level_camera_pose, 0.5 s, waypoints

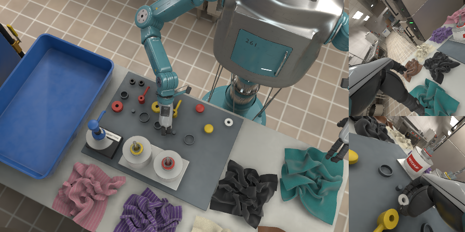R -25 1273 469, 0 100 -2, -15 -2 -99, 30, tips 15 24 125, 24 69 125, 6 69 126. L 501 954 303, 0 100 0, 43 0 91, 96, tips 15 12 123, 21 -106 124, 4 -106 125. Base. Camera 2198, 0 93 37, 100 0 0
R494818367500600498485498401030t500500500i500500500m500500500 L625738326500600500543500591096t500500500i500500500m500500500 B500500500

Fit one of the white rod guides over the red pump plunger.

R494804364499600499486499401014t500503499i500498500m500499499 L625739326
